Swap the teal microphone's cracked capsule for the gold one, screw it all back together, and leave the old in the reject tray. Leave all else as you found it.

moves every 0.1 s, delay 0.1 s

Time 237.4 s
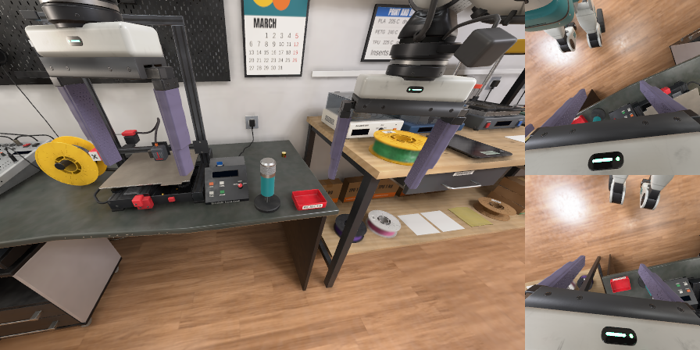C533 R551550319500600500403500523128e595496259 L453538312500600500403500523128e395486268

hold
B504500505
B513500517
B526501533
R499501502 L499501502 B538502547
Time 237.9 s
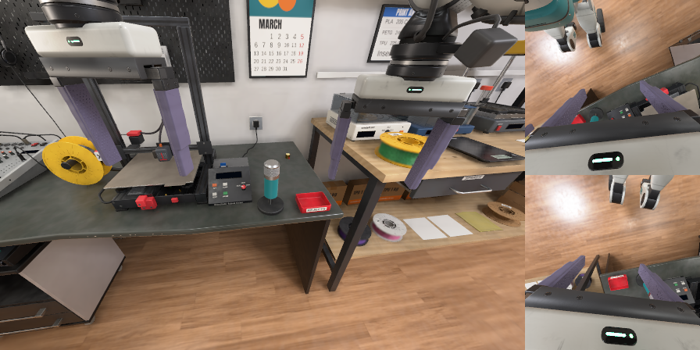C533 R551550319500600500403500523128e595496257 L453538312500600500403500523128e395487268

B546502558
B551503565
B553503568
R499500501 L499500500 B551503565
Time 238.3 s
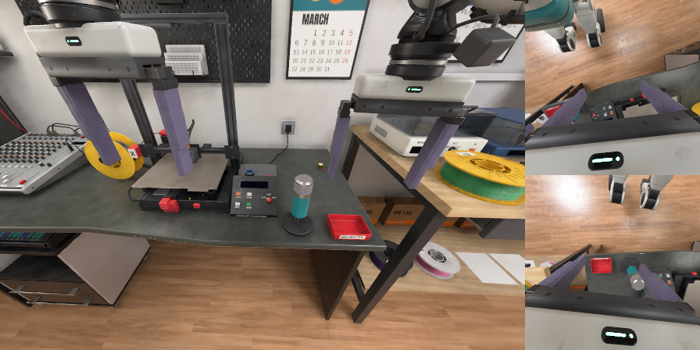C533 R551550319500600500403500523128e594496259 L453538312500600500403500523128e395487268

B545503557
B536502546
B525501533
R501500498 L501500499 B513500517
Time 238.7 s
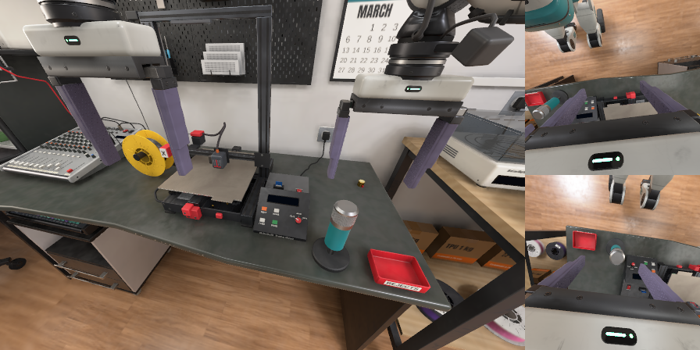C534 R551550319500600500403500523128e595496256 L453538312500600500403500523128e395487267

hold
L501499499
R501499499
hold
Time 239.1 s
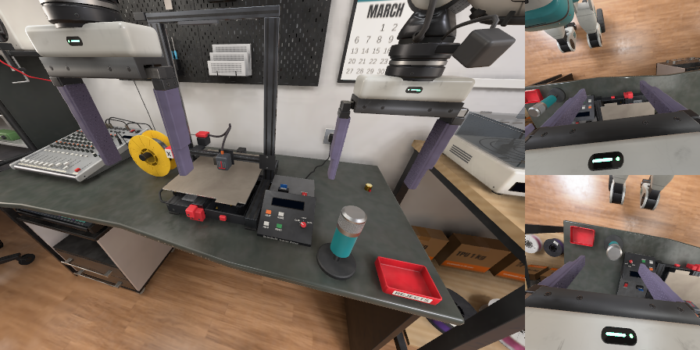C533 R551550319500600500403500523128e595496259 L453538312500600500403500523128e395487268

hold
hold
R500501500500515500500 L505514506504497490500
R500502499500532500495 L510528512509495481496
R498502499500543500500 L512533515512495476500
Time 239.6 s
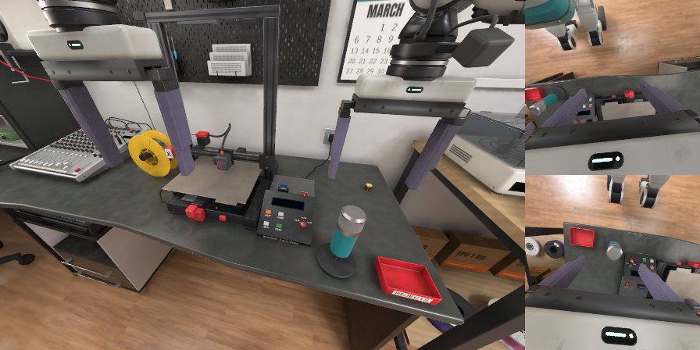C533 R551550319500600500405500532128e594496259 L454540313506600502402505521128e392489267

R498503499500549500492e494489494 L514531515513497475493
R499503499500552500500 L514528515514499477500
R499503498500552500497 L513525514515500478491
R499504498500552500500e493489493 L513522513516501480500
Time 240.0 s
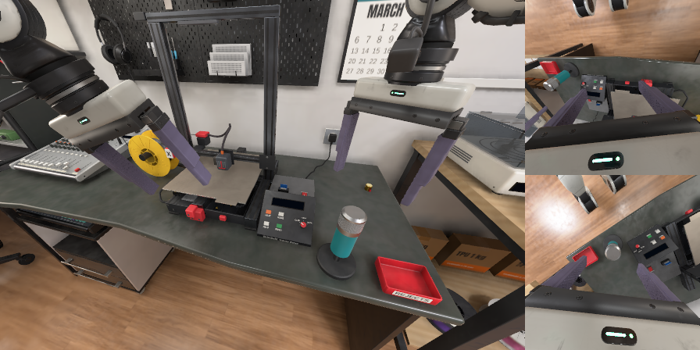C533 R551552318500600500450500587120e593492256 L460554320540589522409536521121e374511263

R499503499500553500496e491488493 L513520512516503481497
R499502499500553500500 L514517511518505483500
R499503499500552501497e491489493 L516516511520507483495
R499503499500552501500e496494496 L520514509523510483500
